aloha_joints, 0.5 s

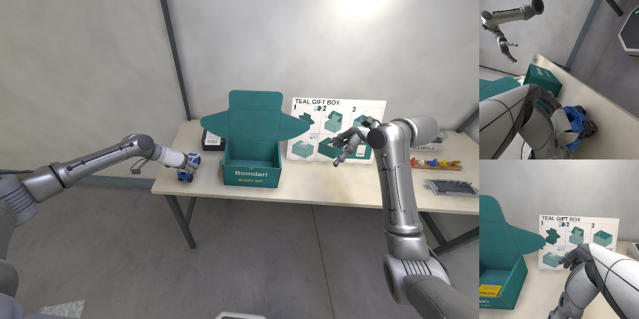R joints 26 24 2 113 35 -95 47, 659 -281 1066, 3 50 -87, 96 -25 -11, 104, tips 9 -10 133, 25 112 135, 7 112 136, -11 113 131. L joints 40 58 -52 88 101 -43 -90, 684 300 893, 48 -6 -87, 12 99 0, 76, tips 11 -5 134, 25 -97 136, 7 -97 135, -11 -44 71. Torso joints 839. Base. Head 5 46. Camera 137 8 1538, 69 6 -72, 9 -100 0
[0.701, 1.005, -0.904, 1.535, 1.757, -0.742, -1.566, 0.73, 0.011, -0.005, 0.134, 0.025, -0.097, 0.136, 0.007, -0.097, 0.135, -0.011, -0.044, 0.071, 0.461, 0.413, 0.036, 1.970, 0.603, -1.663, 0.813, 1.00, 0.009, -0.010, 0.133, 0.025, 0.112, 0.135, 0.007, 0.112, 0.136, -0.011, 0.113, 0.131, 0.839, 0.000, 0.000, 0.000, 0.087, 0.800]

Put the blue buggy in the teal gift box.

[0.699, 1.000, -0.905, 1.532, 1.751, -0.738, -1.566, 0.57, 0.013, -0.014, 0.134, 0.025, -0.089, 0.136, 0.007, -0.087, 0.135, -0.011, -0.044, 0.071, 0.461, 0.413, 0.036, 1.970, 0.603, -1.663, 0.812, 1.00, 0.009, -0.010, 0.134, 0.025, 0.113, 0.135, 0.007, 0.113, 0.136, -0.012, 0.113, 0.132, 0.839, 0.000, 0.000, 0.000, 0.087, 0.800]
